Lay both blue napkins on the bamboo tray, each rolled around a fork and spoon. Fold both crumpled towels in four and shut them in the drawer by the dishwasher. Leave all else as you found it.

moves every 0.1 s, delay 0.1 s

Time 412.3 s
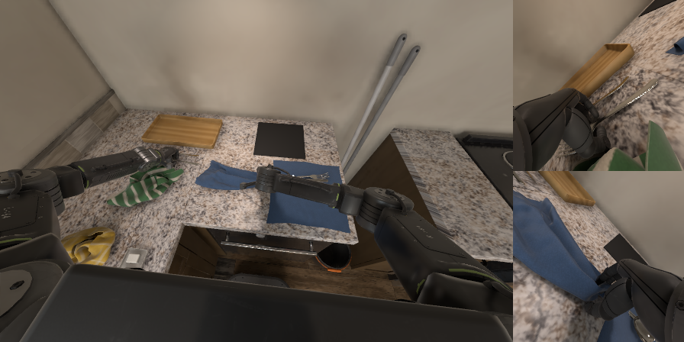C555 R501651343500600501497499600025t512520605i518558605m504558605r490559602l477560592e571596288 L403656375502599515487515402009t514475590i515445591m505463562r492467555l482467549e387573285 E506554

R510457497502501500500t500496500i500504500m500504500r500504500l500504500e515483507 L506454487499501500500
R519461495504501500500t500498500i500501500m500501500r500501500l500502500e523479505 L510454476498502500500t500503500i500498500
R530471493505502500500t500497500i500502500m500503500r500503500l500503500e530482498 L514462464497504500500i500498500
R536480492506501500500e534486492 L517470457497505500500t500502500i500497500
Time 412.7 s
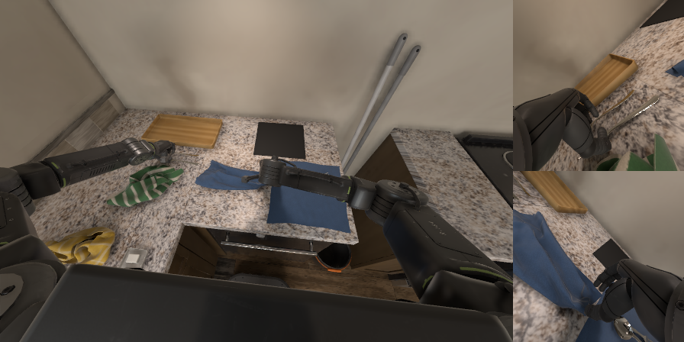C555 R505638342500600504498496600032t512517605i518562605m503562605r490562602l477564592e576591290 L405642370502599514486514402012t514478590i515444591m505463562r492467555l482467550e382566280 E506554

R535488493505501500500e532491488 L517479457497505500500t500502500
R530494494504501500500 L515485464497504500500
R519497496 L510492476
R510499497
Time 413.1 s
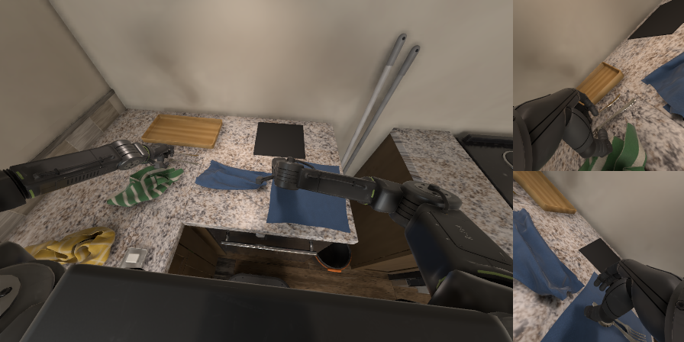C555 R515634341500600510500490600035t512515605i518563605m503564605r490564602l477565592e586587287 L410635358502599511481511402015t514480590i515441591m505463562r492467555l482467550e375560271 E506554

hold
hold
R501500499
hold
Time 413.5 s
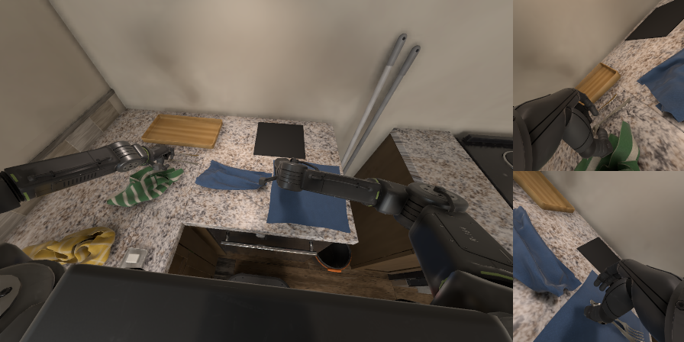C555 R517634341500600510500490600035t512515605i518563605m503564605r490564602l477565592e589587286 L410635356502599510481510402015t514480590i515441591m505463562r492467555l482467550e374560269 E506554

Lt500501501i499499501
Lt500504507i499494508m499500509r500500504l501500500
Lt500514513i500483513m498490527r499500519l501502510
Lt500524513i501477512m498466540r498480541l500493530
Lt499525507i503477505m499454533r497450542l496467540
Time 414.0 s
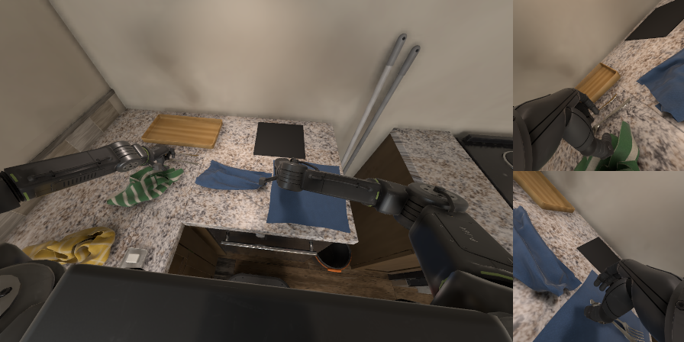C555 R517635341500600510500490600035t512515605i518563605m503564605r490564602l477565592e589587286 L410635356502599510481510402031t514488600i513429603m504460581r492468567l483469556e374560269 E506554

Li504487499m500459516r499449527l493445525
Lt499508499m500475503l494456508
Lt499503499m500488499r500483499l498477496
Ll500491496
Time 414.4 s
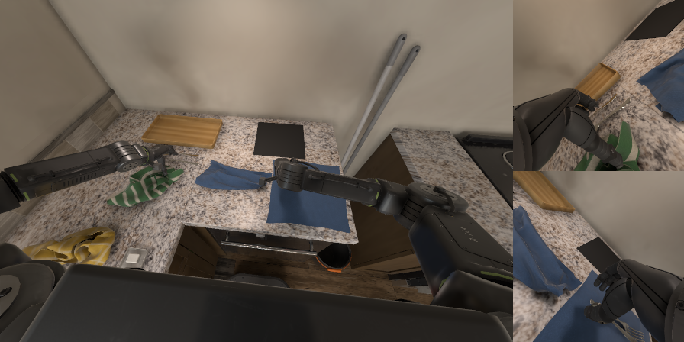C555 R517635341500600510500490600035t512515605i518563605m503564605r490564602l477565592e589587286 L410634356502599510481510402081t513509604i517414605m503413606r490417603l476419589e374560269 E506554

Lm500498500l500494497
hold
R500499500 L503499499t500498500i500499499m500503500r500502500l500499500
R499500501 L506499501500502501500t500498501l500501501
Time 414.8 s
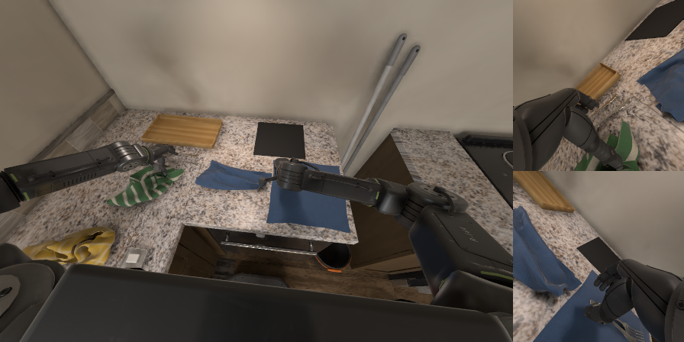C555 R517635341500600510500490600035t512515605i518563605m503564605r490564602l477565592e589587286 L410634356502599510481510402081t513510603i517415605m503410605r489411602l476412586e374560269 E506554

R497500503500501500500t501500500m500499500r500499500l500499500 L512500503500503501500t500494501i500502500m500505500r500504500l500503502
R495502506 L518501506499505501500m500505500r500504500
R493503508499502500500t500501500i500499500 L524503508499506500500t500493500i500500499m500505500r500504500l500504502
R492505509499502500500t500501500m500499500 L528504510499506500500t500494500i500498499m500505500r500504500l501504502
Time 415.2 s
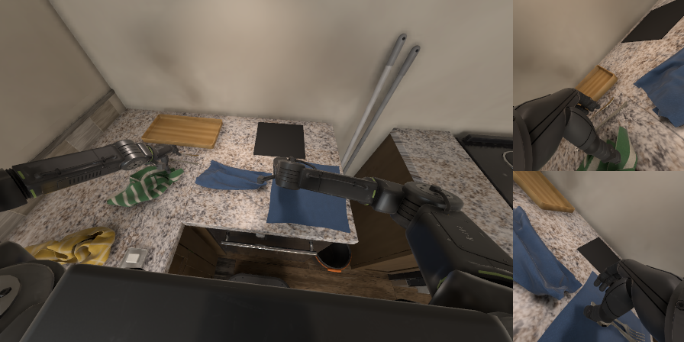C555 R516635342500600510501490600035t513515605i518563605m503563605r490563602l477565592e587587287 L414635358502600509477509403074t513504604i517420607m503416605r490415602l476415588e375560271 E506554

R491506509499502500500t500502500i499500500r500499500l500499500 L531506510499506501500t500495500i500502498m500505500r500508500l501507503
R491507509499502500500t500507499i500498500m500498500 L534507510498505501500t500494500i501504498m500505500r500509500l501507503
R490508509498502501500t500502500i500500501m500499500r500498500l500498500 L536508510498505501500t500494500i501492498m500509500r500511500l500510502
R490509509t500508499i500496500m500498500 L538509510498505501500t500494500m500505500r500504500l500503501e519508527
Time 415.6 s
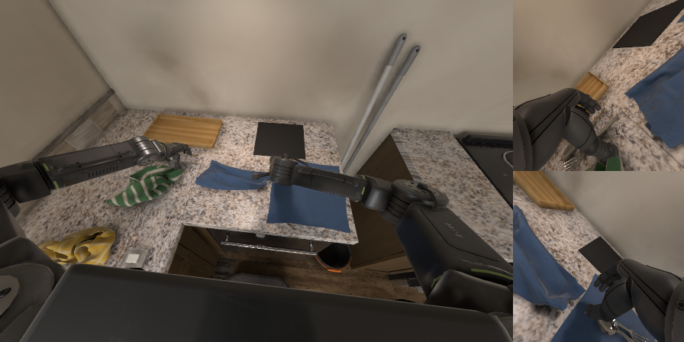C555 R512637346501600508503492600030t513519604i518561605m503561605r490562602l476564592e583588288 L424637361502600507471507405062t513497604i518424606m503422605r490424602l477423591e379563278 E506554

R490511510498502500500t500499500i500499500m500499500r500498500 L540510510498505501500t500494500i500491499m500508500r500504500l500505500e522509529
R490512510498502500500t500498500 L542512510498504501500t500495500r500505500l500505500e524510529
R490514510498502500500t500497500i500499500m500499500l500499500 L543513509498503501500t500495500m500509500r500509500l500505500
R490515509498501501500i500499500r500499500 L541514509499503501500t500495500m500505500r500505500l500504500
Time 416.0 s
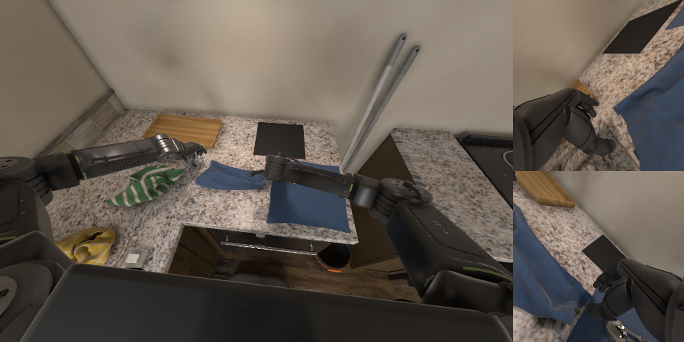C555 R509641349500600505505495600028t513520604i518560605m504560605r490560602l476563592e577589290 L437641365501600504466504406057t513491604i518413605m503431605r490431603l477431592e385566287 E506554

R492514508498501500500t500501500l500498500 L538514507499502501500t500496500m500505500r500505500l500504500
R494512506t501507499i500497499m500498499 L531512505t500496500m500505500r500504500l500505500
R495508504499501500500t500501500i500499500m500499500 L522509502499501500500t500497500
Rt500499500i500501500 L512504501t500497500
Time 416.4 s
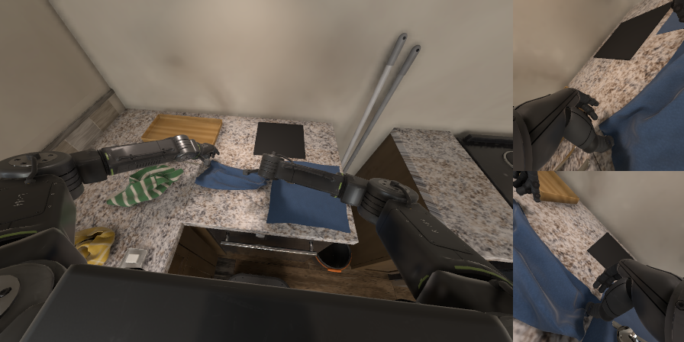C555 R506646352500600502506497600023t513523604i518558605m504559605r490560602l476561592e571591291 L449646367500600502463502407048t513486604i518413605m504438605r490438603l477436592e393570294 E506554

Ri500501501 Lt500497500
Ri500501500 Li500503501m500501500r500493500l500493500
Lt501487497i500509502m500504499
R501500499 Lt500499500i500504500m499500500r500501500l500502500
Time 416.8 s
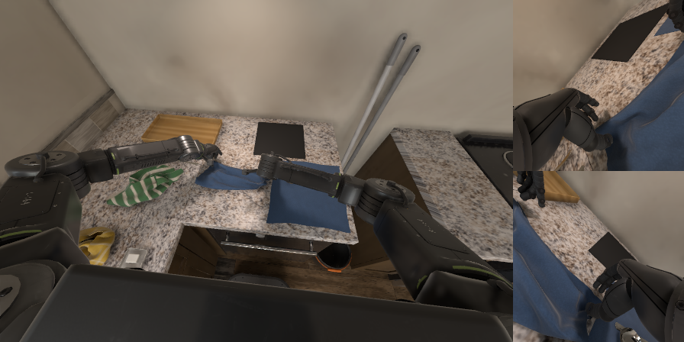C555 R505647352500600502507498600026t513520604i518559605m504559605r490560602l476561592e570592292 L451647368501600502463502407043t513483604i518414605m504440605r490436603l477433592e395571295 E506554

Li500507499m500499500l500504500
Li500508499
Li500510500l500502500
Li500512500
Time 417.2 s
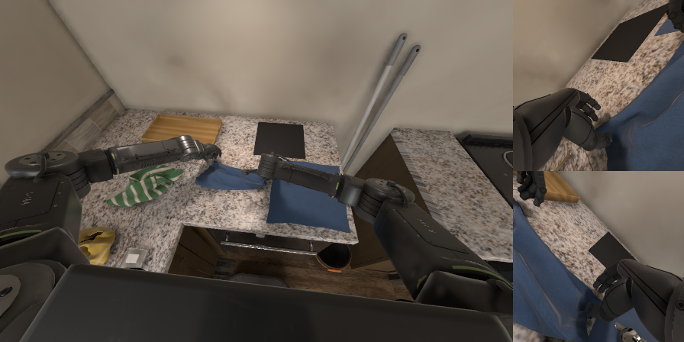C555 R505647353500600502507498600026t513520604i518559605m504559605r490560602l476561592e570592292 L451647368501600502463502407037t513482604i518425605m503440605r490438603l477436592e395571295 E506554

Li500511500
Lt500497500i500502500m500501500
Lt501482496i500505499m500505499
R501500499 Lt500501500i500504500m500499500
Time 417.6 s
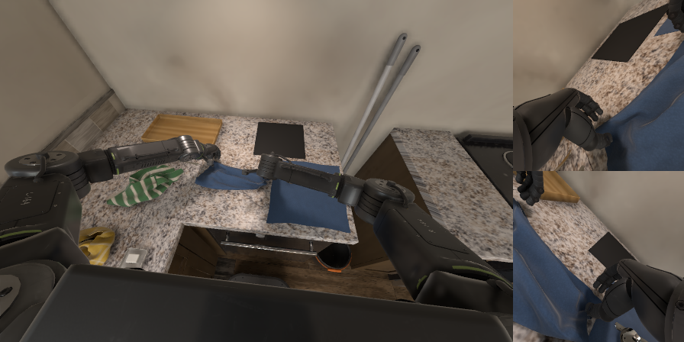C555 R505647353500600502507498600026t513520604i518559605m504559605r490560602l476561592e570592292 L451647368501600502463502407031t513481604i518435606m504440605r490439603l477437592e395571295 E506554

R502502499 L500501498t500504501m500499501
R502506499 L500504497m500497501
R502509499e498500500 L500508497
R501511499 L501511498
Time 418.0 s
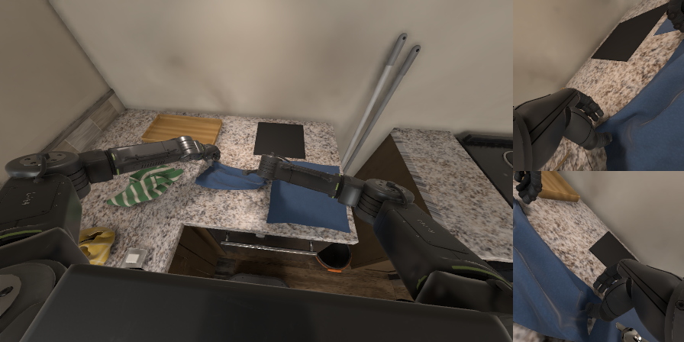C555 R505648353500600502507498600026t513520604i518559605m504559605r490560602l476561592e570592291 L451648368501600502463502407029t513481605i518439605m503440606r490439603l477437592e395572295 E506554

R500511499 L501512498
R501510499 L501510499500499500500
R501508499 L501507499
R501505499 L500505499
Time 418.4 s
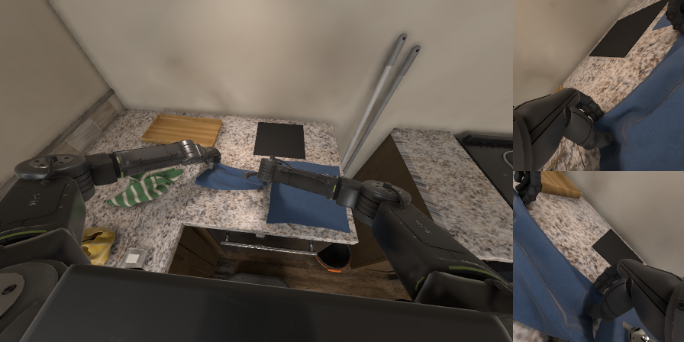C555 R505652353500600502507498600026t513520604i518559605m504559605r490560602l476561592e569593291 L451652368501600502463502407030t513481605i518439605m503439606r490439603l477437592e396574295 E506554

hold
hold
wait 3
R501500499 L501500499
R501501499 L501502499
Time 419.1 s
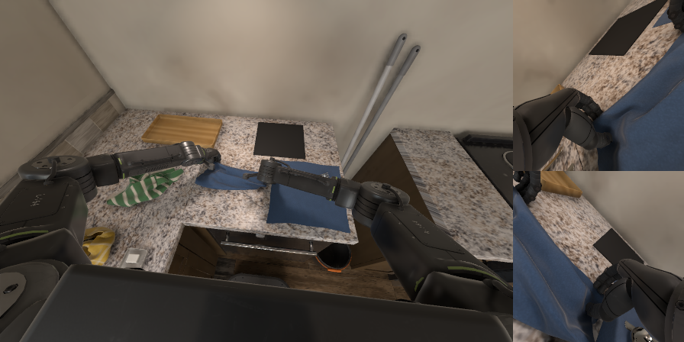C555 R505653353500600502507498600026t513520604i518559605m504559605r490560602l476561592e569593291 L451653368501600502464502407030t513481605i518439605m503439606r490439603l477437592e397575295 E506554

R501502499 L501503499
R501503499 L501504498
Rt500500501
Rt500499501 L501504499t500501500
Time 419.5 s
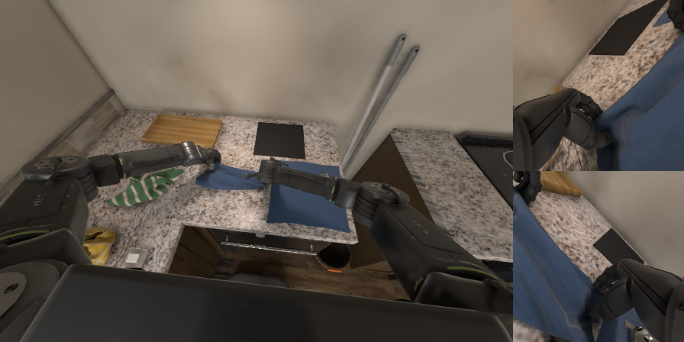C555 R505654353500600502507498600026t513520604i518559605m504559605r490560602l476561592e568594291 L451653368501600502464502407029t512481605i518439605m503439606r490439603l477437592e397575296 E506554

hold
R501504500 Lt501502500
hold
R501503499
Lt502502500
